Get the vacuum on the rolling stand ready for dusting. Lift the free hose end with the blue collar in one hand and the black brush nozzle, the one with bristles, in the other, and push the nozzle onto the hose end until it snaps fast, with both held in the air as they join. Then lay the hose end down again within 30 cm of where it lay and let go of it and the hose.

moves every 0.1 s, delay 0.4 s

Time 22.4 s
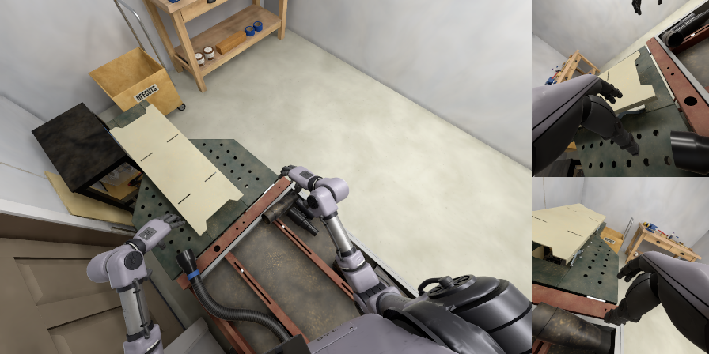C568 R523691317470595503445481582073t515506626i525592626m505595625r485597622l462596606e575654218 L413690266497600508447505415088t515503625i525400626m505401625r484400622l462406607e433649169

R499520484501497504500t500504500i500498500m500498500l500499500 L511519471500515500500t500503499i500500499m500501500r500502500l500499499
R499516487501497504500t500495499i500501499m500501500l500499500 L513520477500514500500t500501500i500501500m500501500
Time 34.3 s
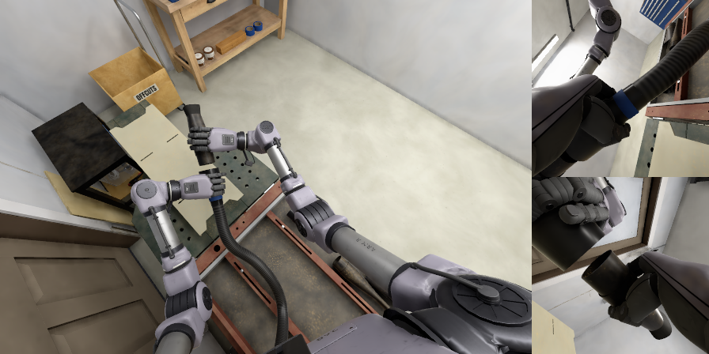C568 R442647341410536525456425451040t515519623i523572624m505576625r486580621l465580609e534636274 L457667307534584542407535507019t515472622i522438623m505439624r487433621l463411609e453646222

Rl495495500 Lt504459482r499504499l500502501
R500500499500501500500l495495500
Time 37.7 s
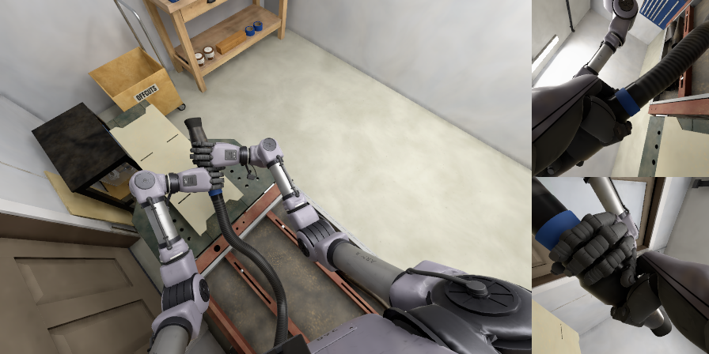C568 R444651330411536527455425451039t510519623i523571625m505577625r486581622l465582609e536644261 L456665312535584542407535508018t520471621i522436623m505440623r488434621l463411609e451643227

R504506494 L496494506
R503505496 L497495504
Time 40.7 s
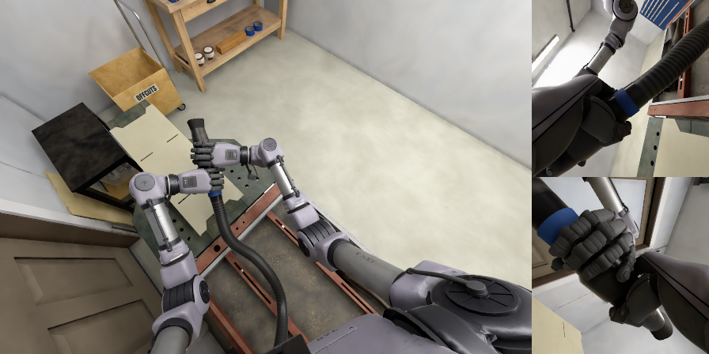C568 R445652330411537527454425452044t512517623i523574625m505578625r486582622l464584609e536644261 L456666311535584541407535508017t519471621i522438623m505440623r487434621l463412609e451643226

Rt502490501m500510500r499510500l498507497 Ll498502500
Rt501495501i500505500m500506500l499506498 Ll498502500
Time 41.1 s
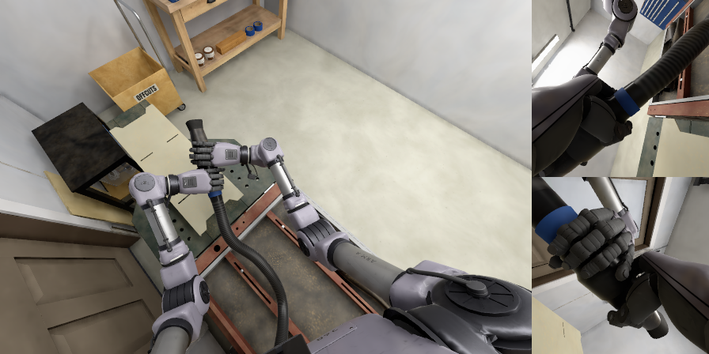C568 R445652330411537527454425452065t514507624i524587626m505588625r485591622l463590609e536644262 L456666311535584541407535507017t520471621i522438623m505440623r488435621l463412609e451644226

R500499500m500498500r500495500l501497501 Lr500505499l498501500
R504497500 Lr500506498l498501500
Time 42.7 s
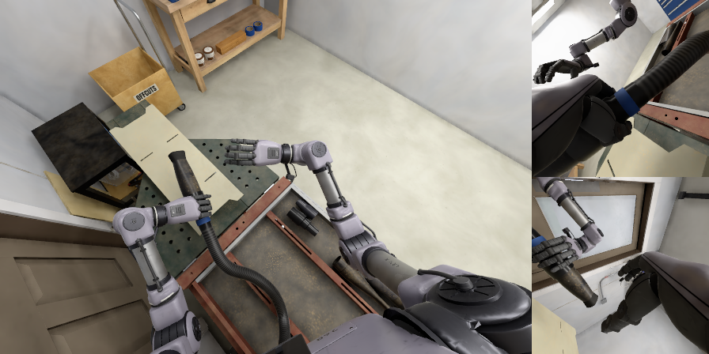C568 R481640325411537527455425452088t515495625i525598626m505598626r485598622l462593608e570650256 L443676282522594525406527480017t520471621i522438623m505440623r488435621l464414610e445652199

R500500500 L480516456488491503500
L480517457489491502500
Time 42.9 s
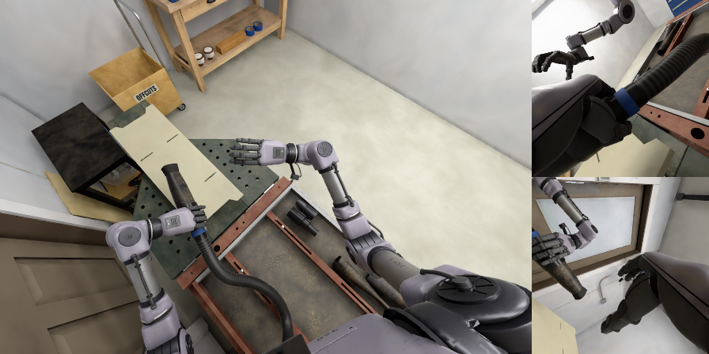C568 R483639325411536527455425452088t515495625i525598626m505598626r485598622l462593608e573650256 L438679273518596519407523471017t520471621i522438623m505440623r488435621l464414610e440652189

L481519459489491502500
L485525467491493502500
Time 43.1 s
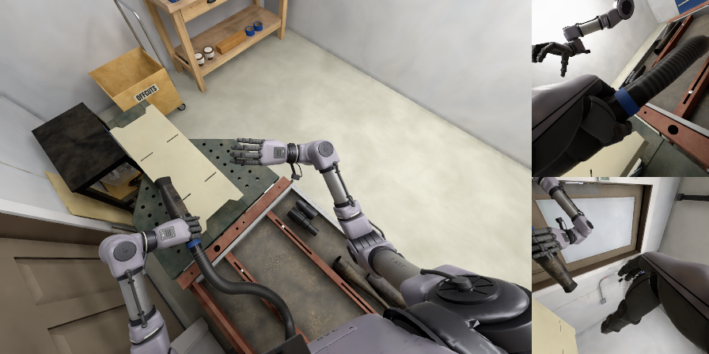C568 R483639325411536526455425452088t515495625i525598626m505598626r485598622l462593608e573650256 L434682263515598512409518463017t520471621i522438623m505440623r488435621l464414610e436651180

L489531475493495501500
L493538486496497501500
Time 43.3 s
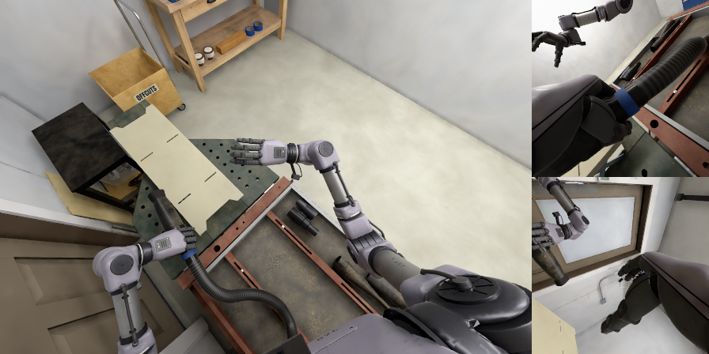C568 R483639325411536527455425452088t515495625i525598626m505598626r485598622l462593608e573650256 L430686254512599505411513456017t520471621i522438623m505440623r488435621l464414610e431648170

L496543493l499501500
L500546498
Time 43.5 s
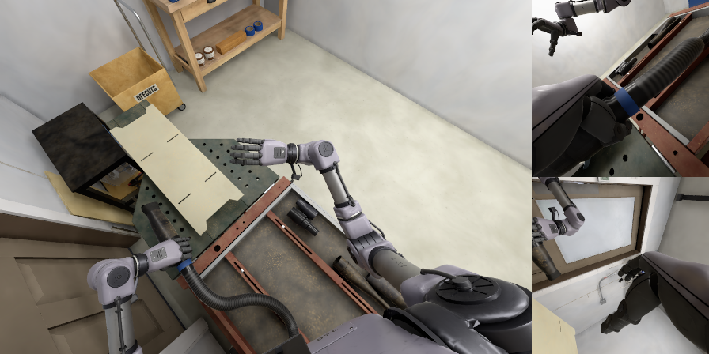C568 R483639325411536526455425452088t515495625i525598626m505598626r485598622l462593608e573650256 L426691246511599499414509450017t520471621i522438623m505440623r488435621l464415610e429646163

L501546500
L500542500
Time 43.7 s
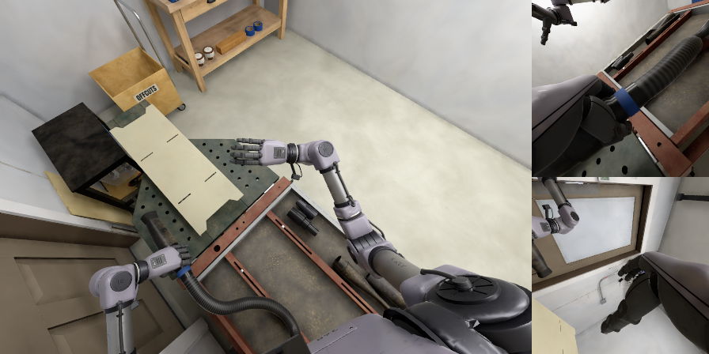C568 R483639325411536527455425452088t515495625i525598626m505598626r485598622l462593608e573650256 L424699243510599496415506448017t520471621i522438623m505440623r488435621l464415610e430646162

L500535501
L500526500
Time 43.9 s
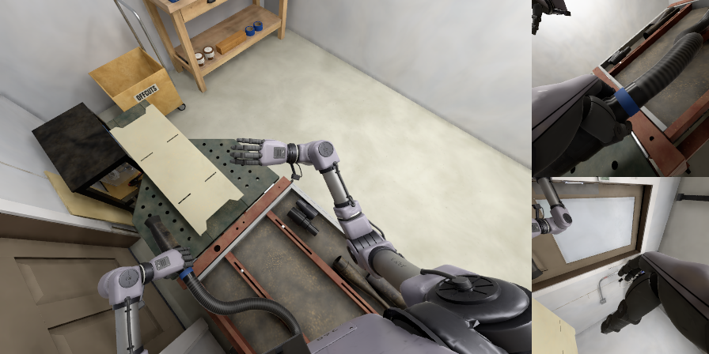C568 R483639325411536527455425452088t515495625i525598626m505598626r485598622l462593608e573650256 L424709242510599495415506447017t520471621i522438623m505440623r488435621l464415610e434648165

L500518500
L499511500
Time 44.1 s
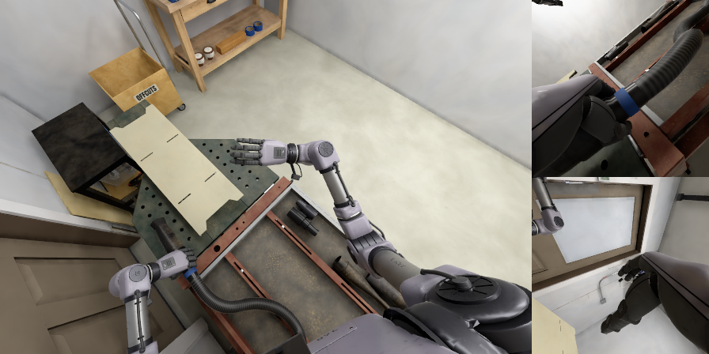C568 R483639325411536527455425452088t515495625i525598626m505598626r485598622l462593608e573650256 L424718242510599495415506447017t520471621i522438623m505440623r488435621l464415610e437650169

L499505500
L500501501
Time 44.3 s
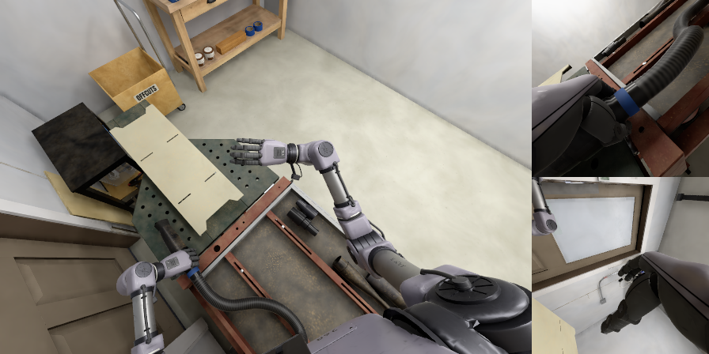C568 R483639325411536527455425452088t515495625i525598626m505598626r485598622l462593607e573650256 L424724242510599495415506448017t520471621i522438623m505440623r488435621l464415610e438651171

L500501500
hold
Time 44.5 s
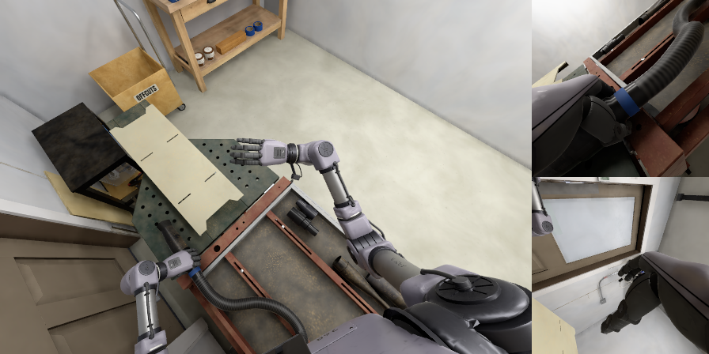C568 R483640325411536527455425452088t515495625i525598626m505598626r485598622l462593607e573650256 L424727242510599495415506448017t520471621i522438623m505440623r488435621l464415610e439651173

hold
L500499500
hold
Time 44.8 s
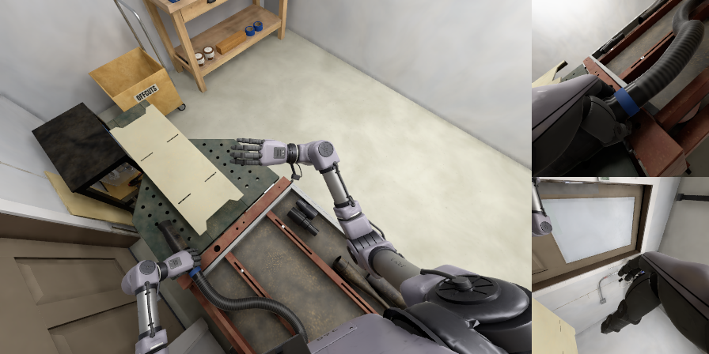C568 R483640325411536527455425452088t515495625i525598626m505598626r485598622l462593607e573650256 L424727242510599495415506448016t520471621i522438623m505440623r488435621l464415610e439651173

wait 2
L500500500t503472489i499515496m500506498r500503499l499501500
Lt500495499i500503500m500501500r500501500
Lt500501500i500501500m500499500r500499500l500499500
Li500501500l500499500
Lt500499500i500500499m500499500r500499500l500500501
Lt500499500m500499500r500499500l500499500
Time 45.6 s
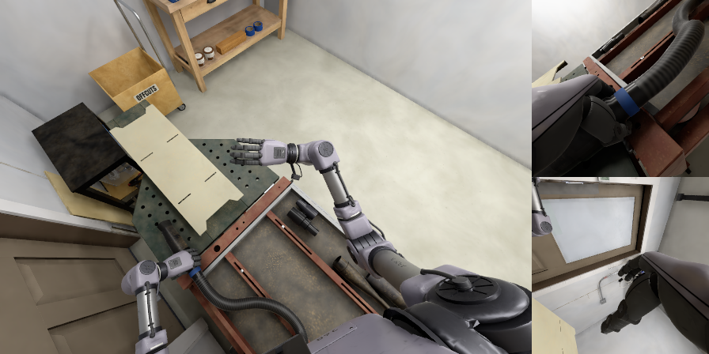C568 R483639325411536527455425452088t515495625i525598626m505598626r485598622l462594607e573650256 L424727242510599495415506448018t520471621i522436624m505440623r488435621l464415610e439651173

Lt500502500i500497500m500495500r500496500l499497499
Lt498509502i501489502m500486501r499490500l499495498
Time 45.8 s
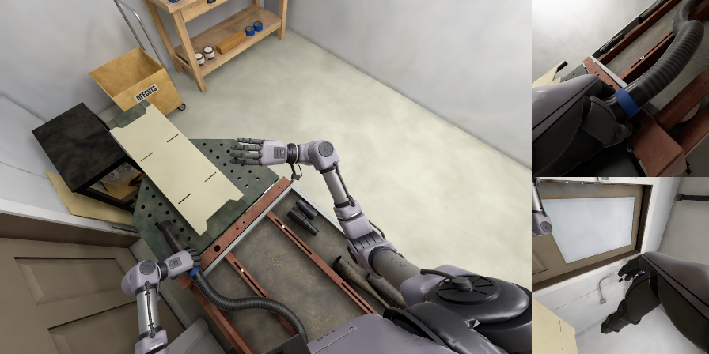C568 R483639325411536527455425452088t515495625i525598626m505598626r485598622l462594607e573650256 L424727242510599495415506448021t519474622i522435624m505439624r488434621l464414610e439651173

Lt496516503i502483502m500479501r499487501l498489496
L500501500t495523502i501484501m500482501r499487501l498489495
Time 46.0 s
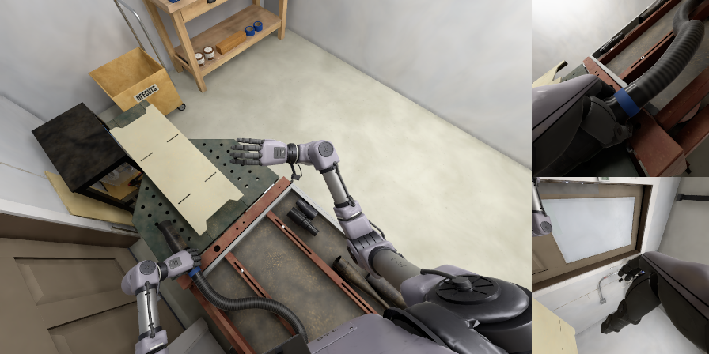C568 R483639325411536527455425452088t515495625i525598626m505598626r485598622l462594607e573650256 L424727242510599495415506447022t519474622i522435624m505439624r487433621l464413610e439651173

Lt495527500i501487500m500487500r499488500l497487494
Lt495530498i501489500m500490500r499489500
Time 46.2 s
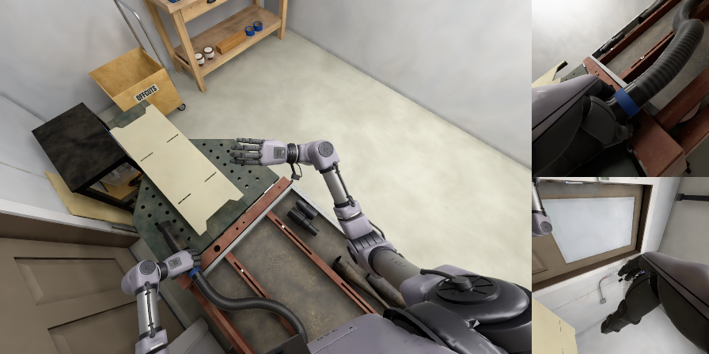C568 R483639325411536527455425452088t515495625i525598626m505598626r485598622l462594607e573650256 L424727242510599495415506448025t520475621i522433624m505436624r487431621l464413610e439651173

Lt496527497i501494500
Lt497518497i500497500m500496501
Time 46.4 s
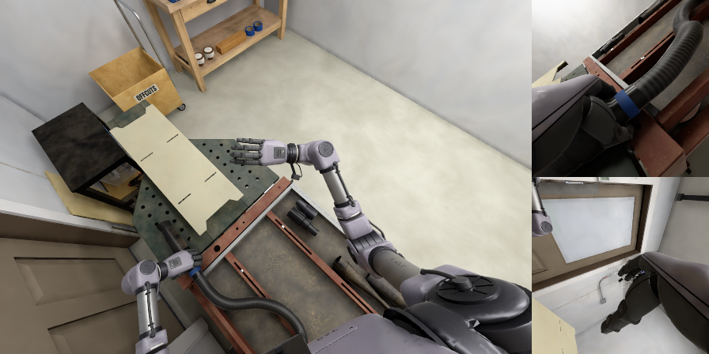C568 R483639325411536527455425452088t515495625i525598626m505598626r485598622l462594607e573650256 L424727242510599495415506448044t518480623i523422625m505422625r486422622l462408608e439651173

L500501499t499509498i500498500m500497501r500497500
L499496500t501501500l500501501
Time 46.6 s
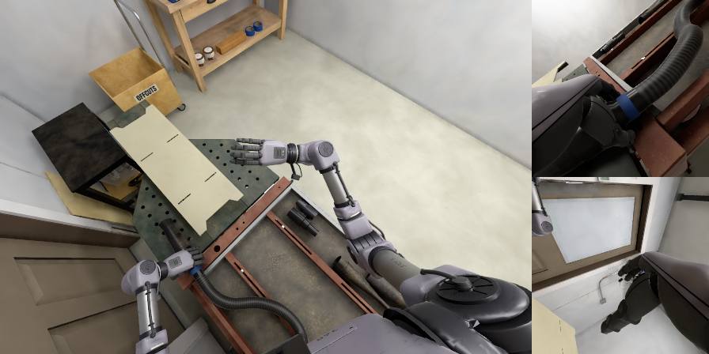C568 R483640325411536527455425452088t515495625i525598626m505598626r485598622l462594607e573650256 L424726243509599495415506448065t516494624i524414625m505414625r486415622l461401605e439651173

L499490500t502488503i500497500m500495500r500496500l502508504
L498480501t502486503
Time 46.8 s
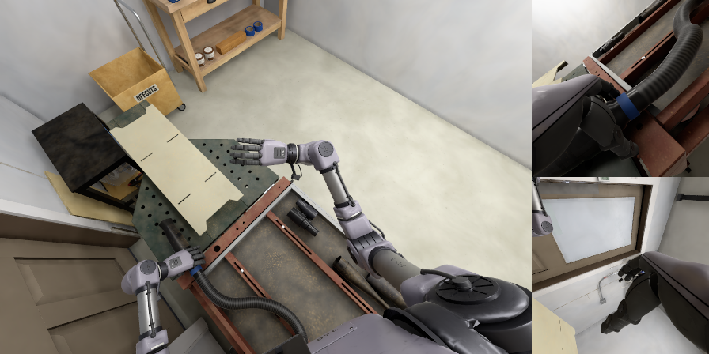C568 R483640325411536527455425452088t515495625i525598626m505598626r485598622l462594607e573650256 L424727242509599495415505448087t513512622i524409625m505410625r485410622l460398603e439651173

L497471501t502490502i500496500m500496500r500496500l501505502
L496464500m500498500
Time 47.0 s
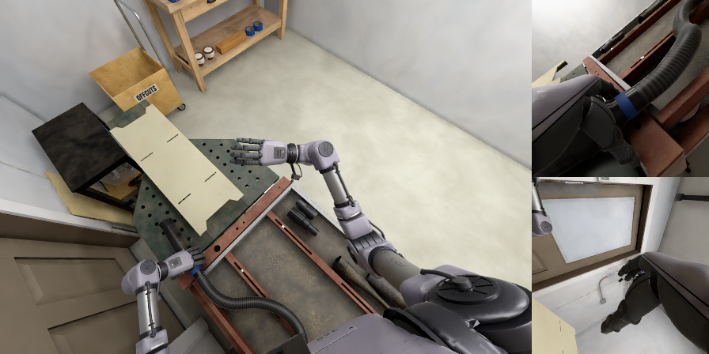C568 R483639325411536527455425452088t515495625i525598626m505598626r485598622l462594607e573650256 L424727242510599495415506447093t512517621i525408625m505408626r485408622l460397603e439651173

L496459499t500500501i500497500m500498500r500497500l500499500
L496456497l500501501
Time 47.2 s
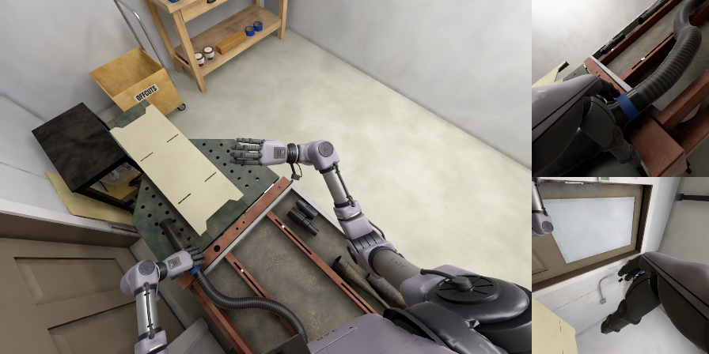C568 R483639325411536527455425452088t515495625i525598626m505598626r485598622l462595607e573650256 L424724242510599495415506447088t514510623i525407625m505406625r485406622l461402605e438651171

L497459497t500501500i500499500l500499500
L497468497m500499500
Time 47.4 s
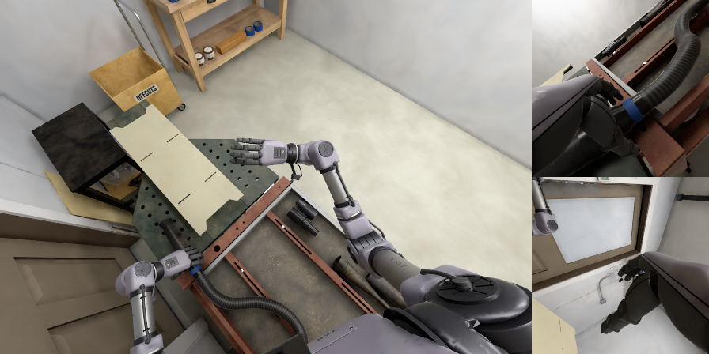C568 R483639325411536527455425452088t515495625i525598626m505598626r485598622l462595607e573650256 L423717242510599495415506447085t515504624i525405625m505404625r485404622l462405607e435649168

L498479498
hold
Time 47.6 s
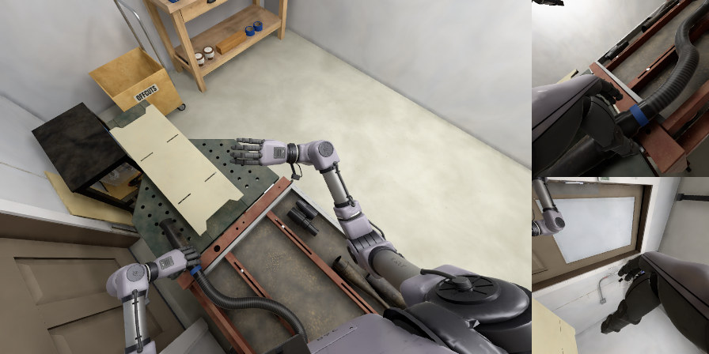C568 R483639325411536527455425452088t515495625i525598626m505598626r485598622l462595607e573650256 L422708242509599496415506447086t515504624i525403625m505403625r485402622l462404606e431647164

L500498500
hold
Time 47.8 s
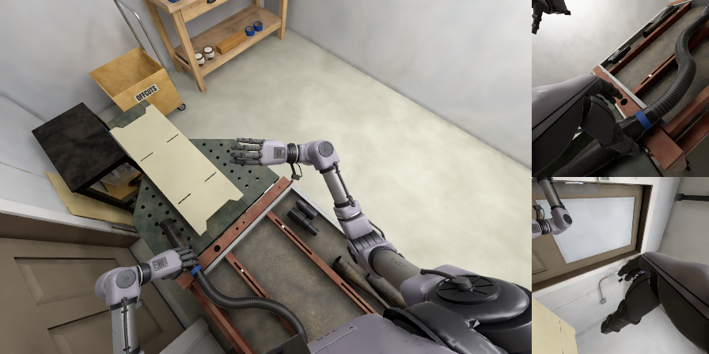C568 R483639325411536527455425452088t515495625i525598626m505598626r485598622l462595607e573650256 L422700241509599495415506448087t515504625i525402625m505402625r485402622l462405607e427645161

hold
hold
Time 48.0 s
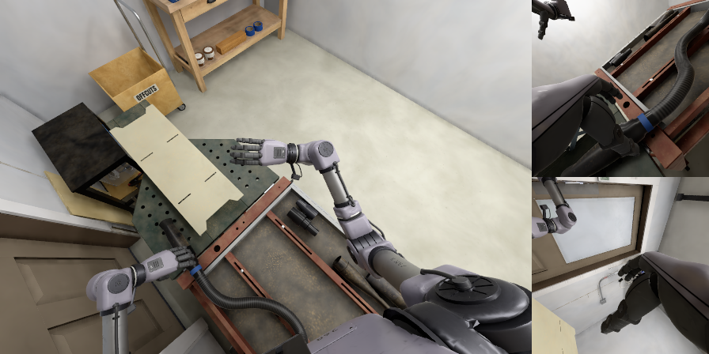C568 R483639325411536527455425452088t515495625i525598626m505598626r485598622l462595607e573650256 L421696241510599495415506447088t515505624i525402625m505402625r485402622l462404606e426643160

hold
hold
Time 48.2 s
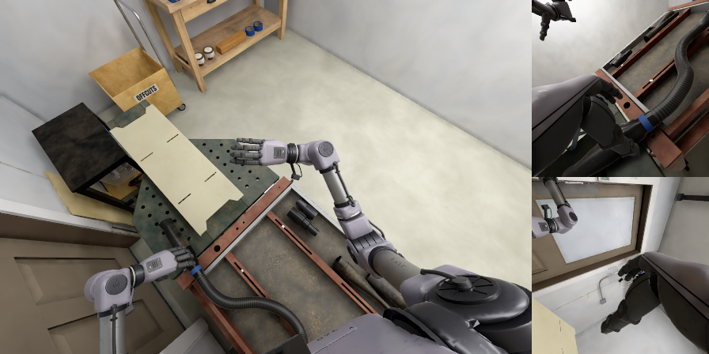C568 R483639325411536527455425452088t515495625i525598626m505598626r485598622l462595607e573650256 L422696241510599495415506447088t515505624i525402625m505402625r485402622l462404606e426643160

hold
hold
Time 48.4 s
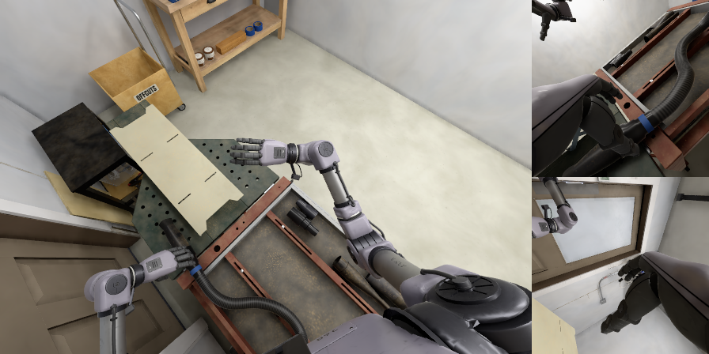C568 R483639325411536527455425452088t515495625i525598626m505598626r485598622l462595607e573650256 L421696241510599495415506447088t515505624i525402625m505402625r485402622l462404606e426643160

hold
hold
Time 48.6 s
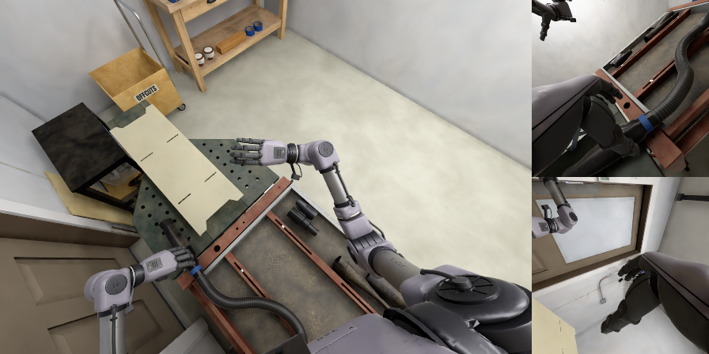C568 R483639325411536527455425452088t515495625i525598626m505598626r485598622l462595607e573650256 L421696241510599495415506447088t515505624i525402625m505402625r485402622l462404606e426643160

hold
hold
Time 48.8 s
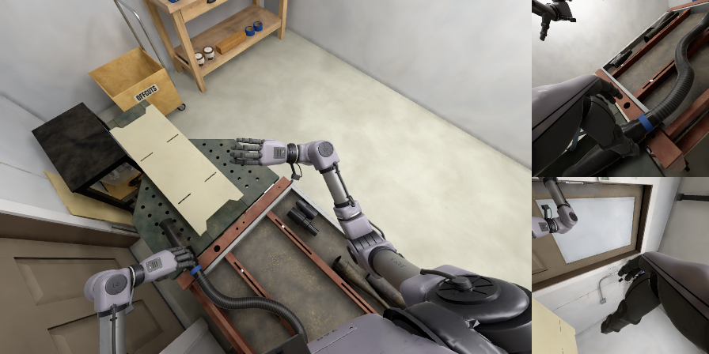C568 R483639325411536527455425452088t515495625i525598626m505598626r485598622l462595607e573650256 L421696241510599495415506447088t515505624i525402625m505402625r485402622l462404606e426643160

hold
hold
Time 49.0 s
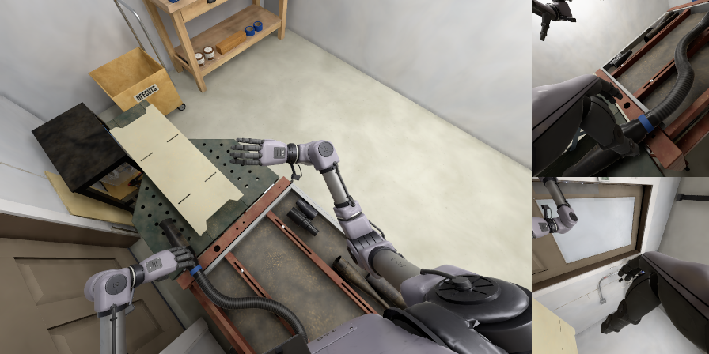C568 R483639325411536527455425452088t515495625i525598626m505598626r485598622l462595607e573650256 L421696241510599495415506447088t515505624i525402625m505402625r485402622l462404606e426643160

done
